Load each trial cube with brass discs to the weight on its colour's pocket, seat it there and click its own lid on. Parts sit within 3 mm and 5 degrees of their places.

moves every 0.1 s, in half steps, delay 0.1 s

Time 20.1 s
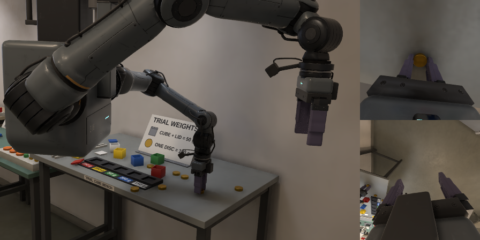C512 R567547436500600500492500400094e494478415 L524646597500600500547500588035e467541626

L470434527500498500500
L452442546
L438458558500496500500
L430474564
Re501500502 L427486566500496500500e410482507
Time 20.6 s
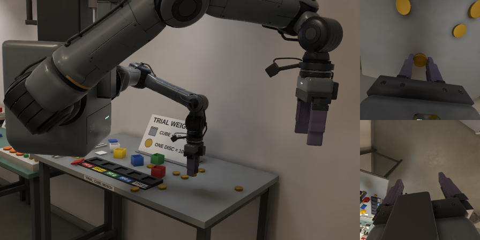C512 R567547437500600500492500400094e494478415 L514631606500600500545500589035e451534630

L426494568500496500500e412488503
L426500568498496501500
L424502569500496500500
L426504568500496500500
L431506561501496502500
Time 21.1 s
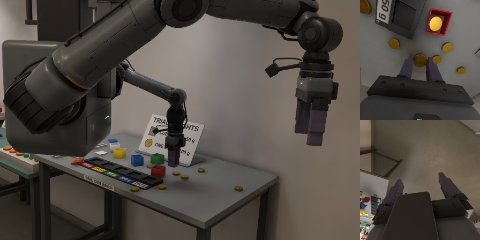C512 R567547437500600500492500400094e494478415 L493629625500600500542500591035e427529631

L444510552
L458512541500498500500
L471514529
L484514515
L494512505e497508500
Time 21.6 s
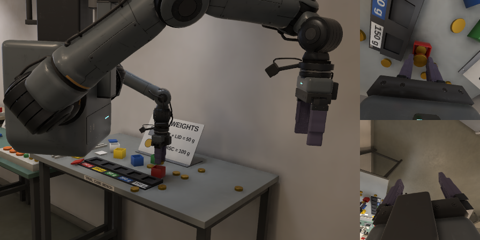C512 R567547437500600500492500400094e494478415 L479632638500600500540500592035e417525629

hold
L503502500
hold
L500500500
hold
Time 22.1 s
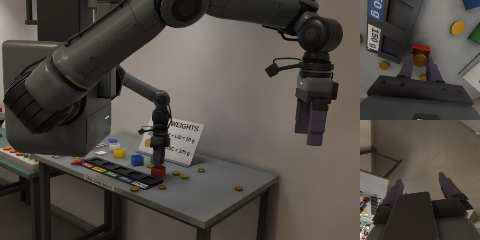C512 R567547437500600500492500400094e494478415 L479634639500600500540500592035e417527629

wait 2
L499508498
L499516498
L499516498
L500512500500500500529
hold
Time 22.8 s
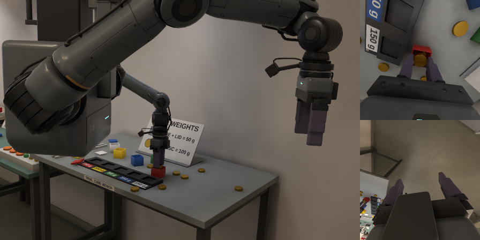C512 R567547437500600500492500400094e494478415 L478637639500600500540500592035e418527629

L501502502
hold
L500500500
hold
hold
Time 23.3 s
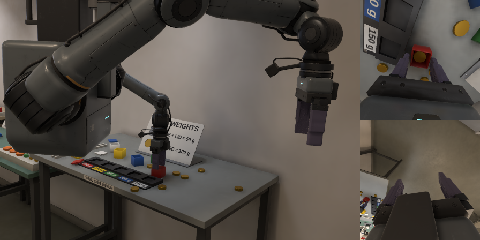C512 R567547437500600500492500400094e494478415 L479638639500600500540500592061e418527629

hold
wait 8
L501516502
L502530503502498499500
L501526502
L500514500500500500500
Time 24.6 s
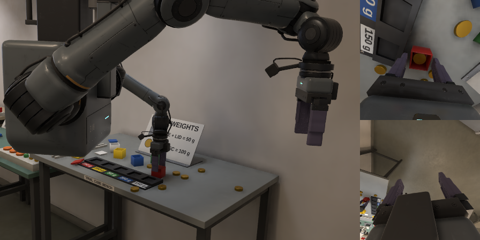C512 R567547437500600500492500400094e494478415 L479641639500600500539500592064e420528630

hold
L500502500
L500502500500500500460
L500500500500500500460
L500498500500500500460
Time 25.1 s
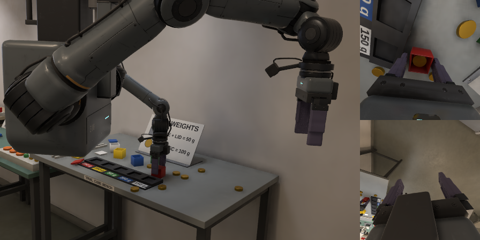C512 R567547437500600500492500400094e494478415 L479643639500600500539500592064e421528630

L500500500
hold
L500500500500500500460
L500500500500500500490
L500500500500500500490
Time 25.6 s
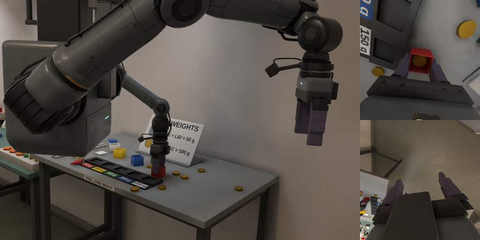C512 R567547437500600500492500400094e494478415 L479643639500600500539500592049e421528630

L500500500500500500490
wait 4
L500486500
L497470502
L486456508500502500500
L471450511
L454458519500504500500e445488483
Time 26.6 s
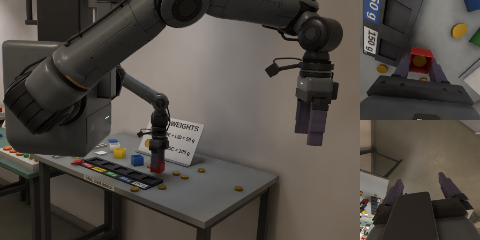C512 R567547437500600500492500400094e494478415 L477636640500600500540500592049e417526629

L441468524500506500500
L435478526500506500500
L433486530500506500500
L433492530500506500500
L430496530500508500500
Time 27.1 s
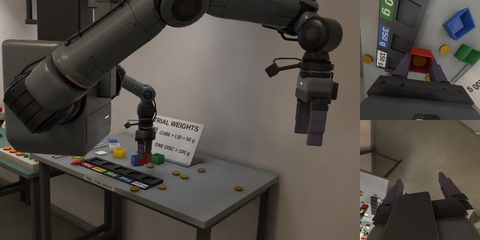C512 R567547436500600500492500400094e494478415 L460629647500600500545500590049e403521624

L430498530500506500500e467488479
L430498530500506500500e467492479
L431496528500506500500e470490480
L431498528500506500500e474490482
L431500528500506500500
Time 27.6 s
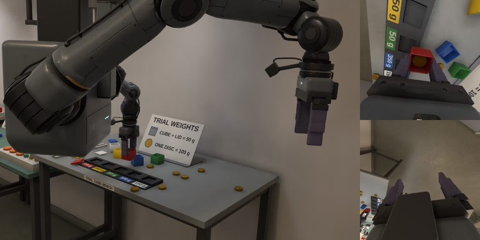C512 R567547437500600500492500400094e494478415 L440629655500600500550500587049e394517618

L431498531501506502500
L430498530501506502500
L430498530500506500500
L431500528500506500500
L431502528500506500500
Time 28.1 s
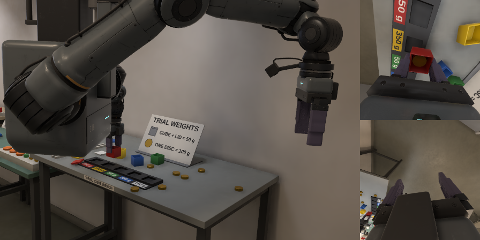C512 R567547436500600500492500400094e494478415 L421629664500600500555500583049e389514614

L433506530500506500500
L431508528501506502500
L442514526503506500500e494514499
L451518521500506500500e497520502
L468522514500504500500
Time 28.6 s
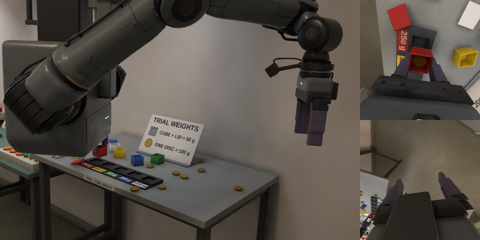C512 R567547437500600500492500400094e494478415 L404632671500600500560500580049e388515613

L482520509
L492516503
L497510502
hold
L500500500
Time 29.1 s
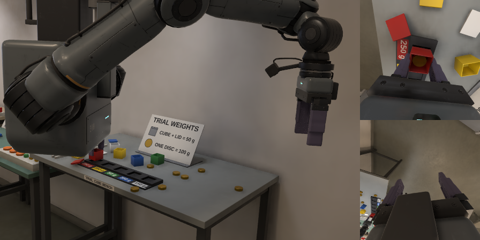C512 R567547436500600500492500400094e494478415 L400637673500600500561500579049e388520615

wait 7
L498498501
hold
hold
hold
L501504502
L501510502
L501514502
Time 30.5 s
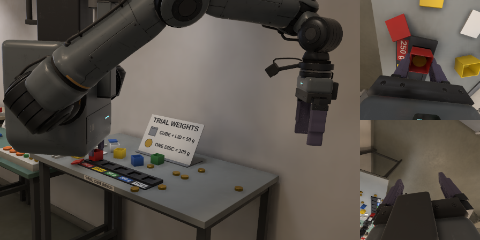C512 R567547437500600500492500400094e494478415 L400638673500600500561500579049e388520615

L500514500500502500500
L498514501
L498512501500500500500
hold
hold
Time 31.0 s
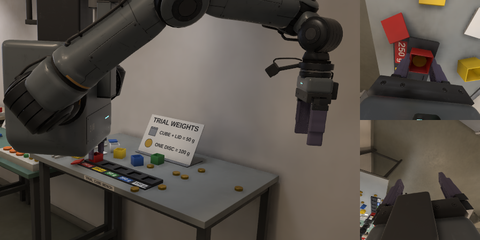C512 R567547437500600500492500400094e494478415 L400641673500600500562500579049e389523616

hold
L500502500500500500515
hold
hold
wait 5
L500480500
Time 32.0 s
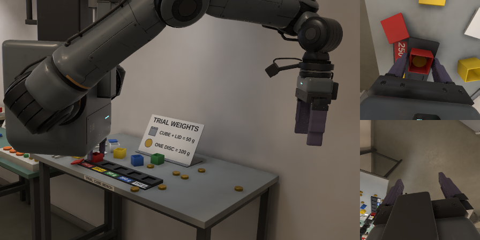C512 R567547437500600500492500400094e494478415 L400642673500600500562500579064e389523616

L502458499
L515438496
L532434489500502500486
L560456480499504498500
L586484471499504498500
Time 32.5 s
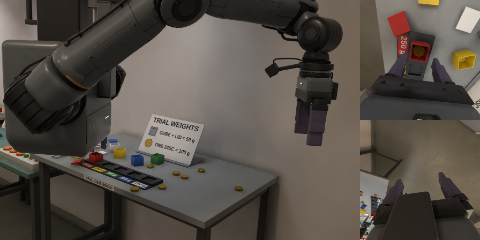C512 R567547437500600500492500400094e494478415 L403630672500600501562500578064e388514613

L599498469500504500500
L599500469498506501500e518506514
L596500469
L598502467500504500500
L598502467500504500500
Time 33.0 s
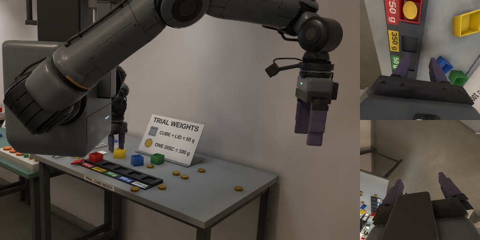C512 R567547437500600500492500400094e494478415 L429627664500600500565500576050e392513616

L599500469499504498500
L597500470500504500500e539520526
L596500469500504500500
L599500466499504498500
L596500469500504500500
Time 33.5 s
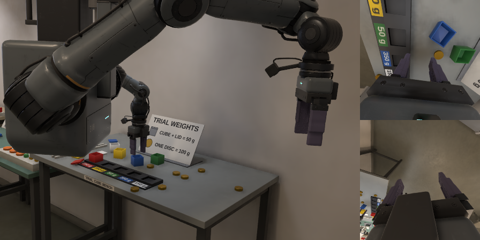C512 R567547437500600500492500400094e494478415 L456628654500600500568500573050e403517623

L599500469500506500500
L598500467
L598500467500504500500e563530521
L596500469500504500500
L597500470500504500500
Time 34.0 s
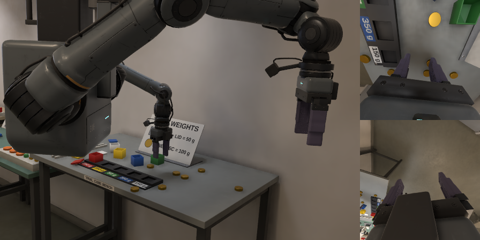C512 R567547437500600500492500400094e494478415 L483628645500600500571500570050e420523629

L595502470500504500500
L584512473500504500500
L566522478500504500500
L540532487
L518536494500502500500
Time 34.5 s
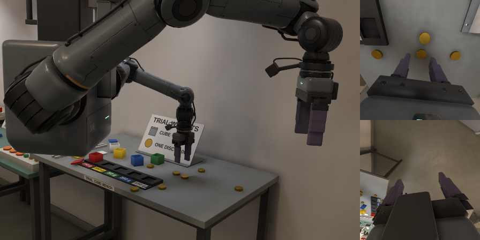C512 R567547437500600500492500400094e494478415 L506630637500600500574500567050e441530631

L503528498
L500516500
hold
L500502500
hold
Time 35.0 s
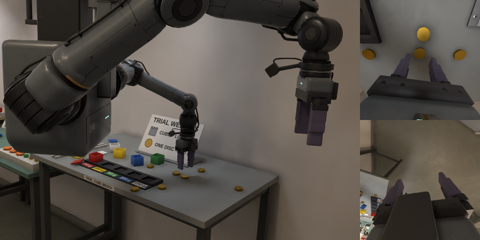C512 R567547437500600500492500400094e494478415 L509636637500600500574500567050e445532631

hold
hold
L498520501
L498538501
L499544498
L499540498
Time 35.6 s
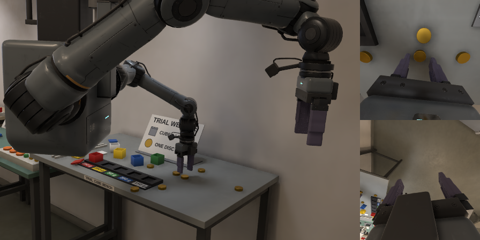C512 R567547437500600500492500400094e494478415 L509642637500600500574500567050e446533631

L500528500
L500516500
hold
hold
L501500502500500500460
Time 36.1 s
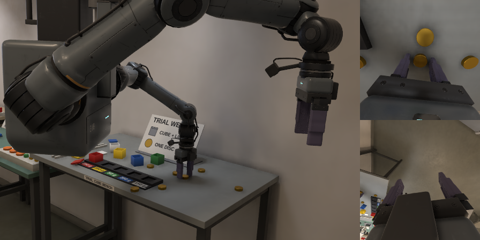C512 R567547437500600500492500400094e494478415 L508647637500600500574500567050e449535631

L501500502500500500460
L502500499500500500460
hold
L500500500500500500460
L500500500500500500465
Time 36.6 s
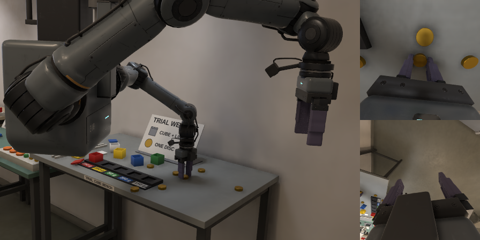C512 R567547437500600500492500400094e494478415 L509647637500600500574500567035e449535631

hold
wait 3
L498480501
L495460504
L484442512
L470434520500502500500
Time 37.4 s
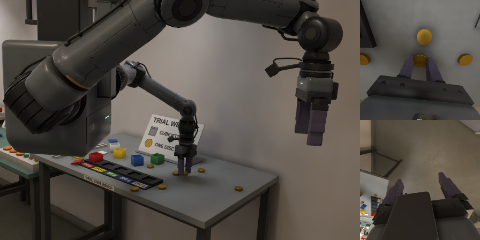C512 R567547437500600500492500400094e494478415 L508641637500600500574500567035e447533631

L449442535500504500500e435478503
L432458546500504500500
L422474550500504500500
L418486553500504500500
L418494553500504500500
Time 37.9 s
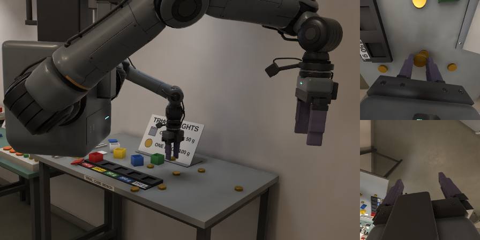C512 R567547437500600500492500400094e494478415 L491629649500600500577500564035e430526631

L419498555500504500500
L419500555e457484489
L419498555500504500500e460490490
L416500555500504500500
L418504553500504500500
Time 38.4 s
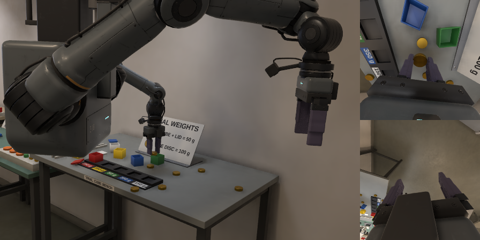C512 R567547437500600500492500400094e494478415 L468629664500600500579500561035e417521628

L427508549
L438508541501502502500
L454512532501502502500
L468514521500502500500
L484514512
